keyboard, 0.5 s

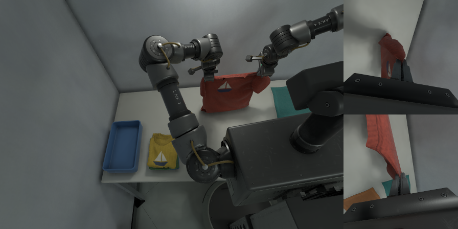R 350 746 714, 0 93 37, 1 -37 93, 2. L 86 746 718, 1 93 37, 1 -37 93, 4. Base. Camera 1074, -12 83 55, 99 14 0

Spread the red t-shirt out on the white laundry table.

R> a1 f57 s56 k2 x2 L> a1 f56 s57 k2 z2
